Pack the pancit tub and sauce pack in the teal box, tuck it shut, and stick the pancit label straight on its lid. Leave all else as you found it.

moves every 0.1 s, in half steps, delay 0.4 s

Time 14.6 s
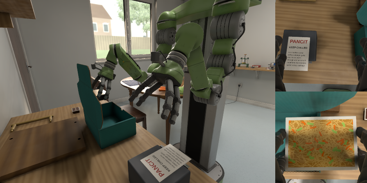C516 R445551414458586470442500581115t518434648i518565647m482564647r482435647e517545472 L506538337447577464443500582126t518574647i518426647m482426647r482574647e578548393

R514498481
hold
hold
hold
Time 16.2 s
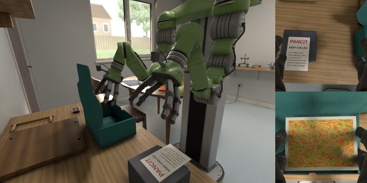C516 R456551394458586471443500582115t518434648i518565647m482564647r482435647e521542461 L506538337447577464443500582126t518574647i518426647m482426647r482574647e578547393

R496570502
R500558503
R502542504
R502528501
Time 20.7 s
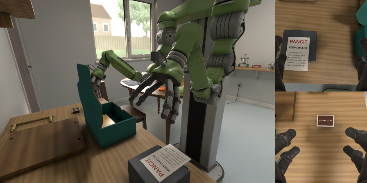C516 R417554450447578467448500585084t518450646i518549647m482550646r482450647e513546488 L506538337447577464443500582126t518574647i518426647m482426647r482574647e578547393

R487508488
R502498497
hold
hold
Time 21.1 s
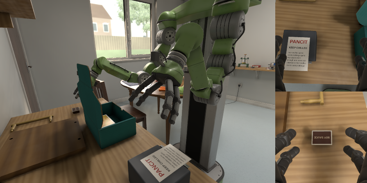C516 R402563443443575466450501586084t518450646i518549647m482550646r482450647e507544485 L506538337447577464443500582126t518574647i518426647m482426647r482574647e578547393

hold
R501500498
R502500497
hold
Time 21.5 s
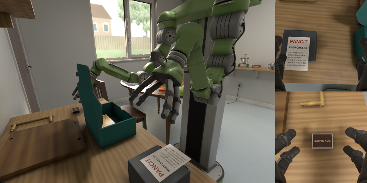C516 R402563443443575466450500586084t518450646i518549647m482550646r482450647e507544485 L506538337447577464443500582126t518574647i518426647m482426647r482574647e578547393

R503498500
hold
hold
R490526497500502500500
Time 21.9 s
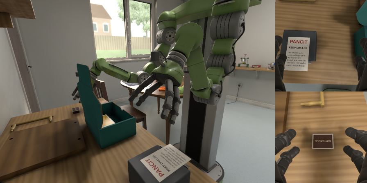C516 R402563442443575466450500586084t518450646i518549647m482550646r482450647e507544485 L506538337447577464443500582126t518574647i518426647m482426647r482574647e578547393

R479554492t500503500i500497500m500497500r500503500
R479564492500502500500t500504500i500495500m500495500r500504500
R483554493t500507500i500490500m500489500r500510500
R489548494t500500501i500498500m500498500r500502500
R494538495t500499500i500503500m500502500r500498500
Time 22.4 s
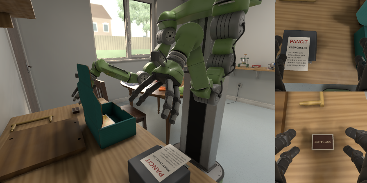C516 R400567442443575467450500587084t518450646i518549647m482550646r482450647e506544485 L506538337447577464443500582126t518574647i518426647m482426647r482574647e578547393

R498522499t500498500
R500506500r500498500
Ri500501500
Rt500503500i500497500m500497500r500503500
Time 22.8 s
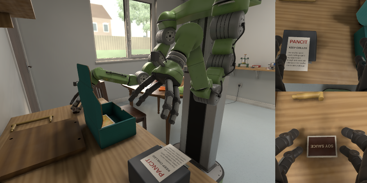C516 R396579440442575467451500587073t518454647i518543647m482543646r482456647e505544484 L506538337447577464443500582126t518574647i518426647m482426647r482574647e578547393

Rt500509500i500491500m500491500r500508500
Rt500512500i500488500m500488500r500512500
Rt500512500i500488500m500488500r500512500
Rt500512500i500488500m500488500r500512500
Rt500512500i500488500m500488500r500512500
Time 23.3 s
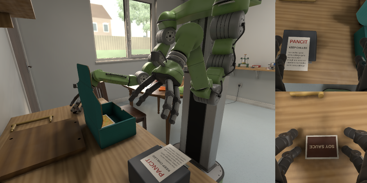C516 R396581440442575467451500587077t518454646i518546647m482546646r482454647e505544484 L506538337447577464443500582126t518574647i518426647m482426647r482574647e578547393

Rt500500499i500499500m500498500r500503500
Rt500500499i500497499m500493498r500508498
Rt500502498i500493497m500487496r500513496
Rt500506498i500491497m500486496r500514496
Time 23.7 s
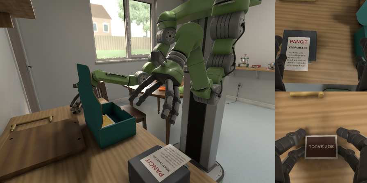C516 R396581440442575467451500587048t518469647i518533647m482533647r482466647e505544484 L506538337447577464443500582126t518574647i518426647m482426647r482574647e578547393

Rt500504499m500486497
hold
Ri500499500
hold
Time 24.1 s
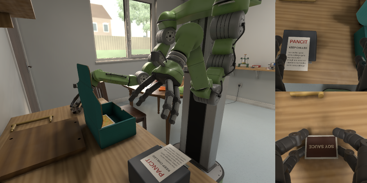C516 R396581440442575467451500587037t518473645i518526646m482533646r482467647e505544484 L506538337447577464443500582126t518574647i518426647m482426647r482574647e578547393

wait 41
R503498502
hold
hold
hold
hold
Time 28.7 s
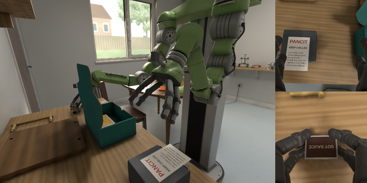C516 R396581440442575467451500587027t518477644i518520644m482532646r482467646e505544484 L506538337447577464443500582126t518574647i518426647m482426647r482574647e578547393

R502474501
R503448502500496500500
R508434506500484500500
R513436509500472500500
R518440513500466500500
R519442514500464500500
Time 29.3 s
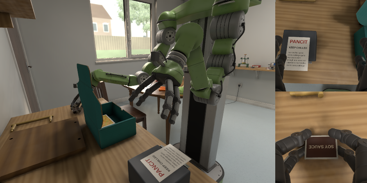C516 R396579440442575467451500587027t518477644i518520644m482532646r482467646e505544484 L506538337447577464443500582126t518574647i518426647m482426647r482574647e578547393

R528448516500464500500
R538452516500462500500
R550460517500460500500
R557464514498460499500
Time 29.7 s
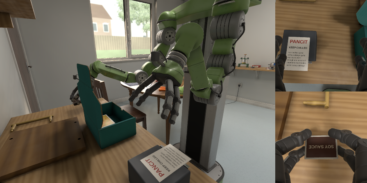C516 R398567441447575460440500580027t518477644i518520644m482532646r482467646e503542486 L506538337447577464443500582126t518574647i518426647m482426647r482574647e578547393

R563472509500460497500
R564478500501460498500
R563482485500460500500
R564488467498462499500
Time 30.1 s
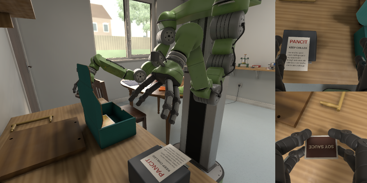C516 R406556444461574446419499558027t518477644i518520644m482532646r482467646e501540490 L506538337447577464443500582126t518574647i518426647m482426647r482574647e578547393

R564492447500464497500
R561498433501466498500
R561500421501466498500
R561500413498466499500e497500463
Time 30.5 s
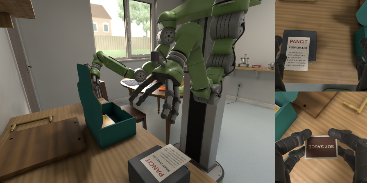C516 R419552444477574437406499534027t518477644i518520644m482532646r482467646e502540492 L506538337447577464443500582126t518574647i518426647m482426647r482574647e578547393

R561500411498466499500
R561502411500466500500
R561500413500466500500
R561502413498466499500
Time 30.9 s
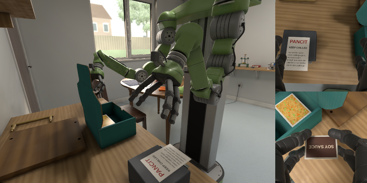C516 R432551431493575434400500510027t518477644i518520644m482532646r482467646e503539488 L506538337447577464443500582126t518574647i518426647m482426647r482574647e578547393

R561500413498466499500
R561500413500466500500
R560502412500468500500
R560502412500468500500
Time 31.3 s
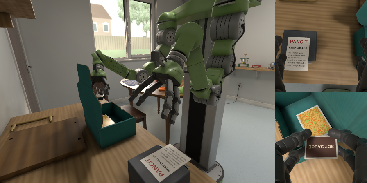C516 R445552412510575435401500485027t518477644i518520644m482532646r482467646e504539479 L506538337447577464443500582126t518574647i518426647m482426647r482574647e578548393

R561500413498466499500
R558500418497470500500
R537500450499482502500
R515498483
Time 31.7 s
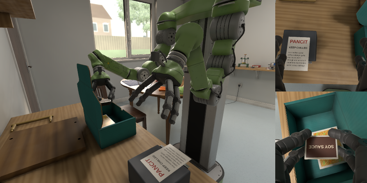C516 R458552394526575439408500462027t518477644i518520644m482532646r482467646e503535469 L506538337447577464443500582126t518574647i518426647m482426647r482574647e578548393

hold
hold
hold
hold
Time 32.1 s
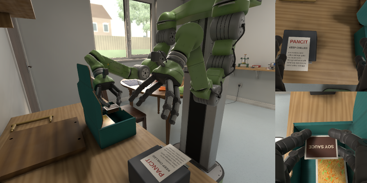C516 R470553378538575445417500444027t518477644i518520644m482532646r482467646e503530459 L506538337447577464443500582126t518574647i518426647m482426647r482574647e578548393

hold
R500500503
hold
R500498503
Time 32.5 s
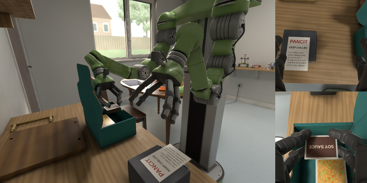C516 R470553378537575445417500444027t518477644i518520644m482532646r482467646e503530459 L506538337447577464443500582126t518574647i518426647m482426647r482574647e578548393

hold
hold
hold
hold
hold
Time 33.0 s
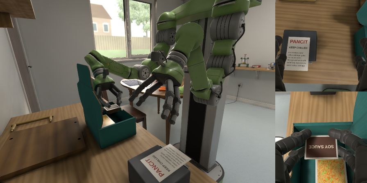C516 R469553378537575445417500444027t518477644i518520644m482532646r482467646e503530459 L506538337447577464443500582126t518574647i518426647m482426647r482574647e578548393

R507532488500498500500
R511568476
R511586476500498500500
R506584485
R505574494
R503558500
R502544504
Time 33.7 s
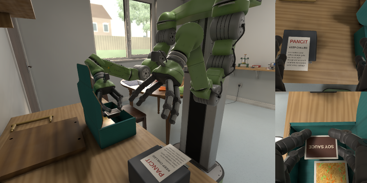C516 R470560376538575446418500443027t518477644i518520644m482532646r482467646e504531458 L506538337447577464443500582126t518574647i518426647m482426647r482574647e578548393

R502532504
R500516503t500495502i500506502m500493499r500507499
Rt500485502i500517503m500504500r500496500
R502498501t500480501i500523502m500512500r500489500
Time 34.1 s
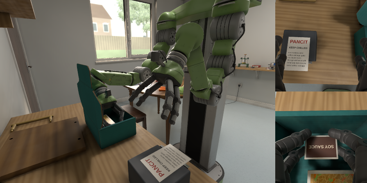C516 R471575373539575446418500442027t518477644i518520644m482532646r482467646e505533458 L506538337447577464443500582126t518574647i518426647m482426647r482574647e578548393

Rt500484500i500519501m500513500r500488500
Rt500492500m500509500
Rr500496500
Rr500499500
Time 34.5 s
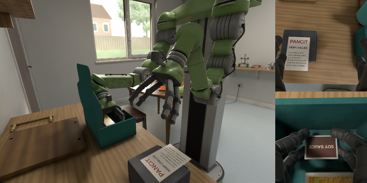C516 R471580373538575446418500442039t518471646i518526646m482533646r482466646e505534459 L506538337447577464443500582126t518574647i518426647m482426647r482574647e578548393

hold
hold
R498470506 Lt500494500i500506500m500506500r500494500
R494440511 Lt500489500i500511500m500511500r500489500
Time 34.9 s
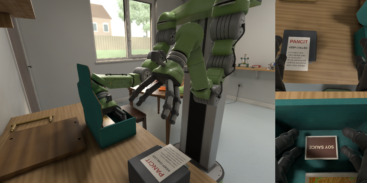C516 R471580373538575446418500442073t518455646i518545647m482545646r482455647e505534459 L506538337447577464443500582126t518574647i518426647m482426647r482574647e578548393

R491422516 Lt500489500i500511500m500511500r500489500
R491416518 Lt500491500i500511500m500511500r500489500
R489410522 Lt500494500i500511500m500511500r500489500
R483412530501502498500t500503500i500497500m500497500r500503500 Lt500495500i500511500m500511500r500489500
R474424545501508498500t500509500i500492500m500491500r500509500 Lt500495500i500511500m500511500r500489500
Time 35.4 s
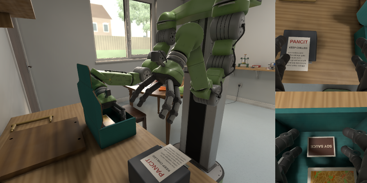C516 R470572374538575446418500443073t518455646i518545647m482545646r482455647e505533459 L506538337447577464443500582115t518565647i518435647m482435647r482565647e578548393

R464444563498514499500t500512500i500488500m500488500r500512500 L499498502499502502500t500493500i500511500m500511500r500489500
R455464578498518499500t500507500i500493500m500492500r500507500 L486498499499516502500t500492500i500511500m500511500r500489500
R449476589500522500500t500504499i500494499m500494499r500506499e488512546 L472498494500530500500t500491500i500511500m500511500r500489500
R448482591500522500500t500501500i500498500m500499500r500502500e490512547 L464500491501536498500t500491500i500512500m500512500r500488500
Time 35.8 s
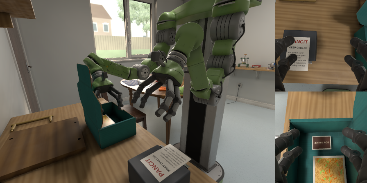C516 R467554379537575445417500444070t518457646i518543647m482544646r482456647e502529460 L506538337447577464443500582093t518557647i518448647m482448647r482552647e578548393

R448484591501522498500m500499500e490508547 L464502488500538500500t500491500i500506500m500506500r500494500
R448482591501524498500t500504500i500494500m500494500r500506500e487502545 L464500488500538500500t500492500i500505500m500505500r500495500
R448484591500524500500t500501500i500498500m500498500r500502500 L466500489500538500500t500489500i500504500m500504500r500496500
R444482593500524500500t500502500i500497500m500497500r500503500 L463498490500538500500t500495499i500509498m500509498r500491498
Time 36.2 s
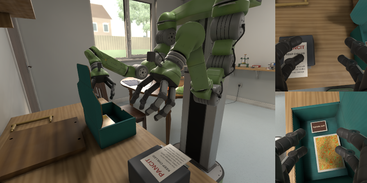C516 R457547396529575440410500457051t518467646i518533646m482533646r482466646e500530468 L502538336443577472456500590069t518546647i518461647m482461647r482539647e577547390

R441484590500524500500i500501500m500500501r500499500 L463500490500536500500t500481495i500530490m500530490r500470490
R436482577502524501500 L463500490500536500500t500497500i500499500m500499500r500501500
R431484561503522500500i500501500r500499500 L463502490500538500500
R427488535504518501500 L464500488500538500500i500485504m500485504r500515504
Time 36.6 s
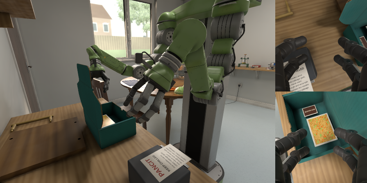C516 R445544415518574435404500473045t518469646i518530646m482531646r482470646e499532478 L494539334438577489482500598050t518534647i518468647m482468647r482532647e573543383

R421490513506516502500 L464500488500538500500
R412492495506516502500 L464500488499536502500
R411492486506516502500 L466500489499534502500
R442494487506512502500 L479498495500522500500
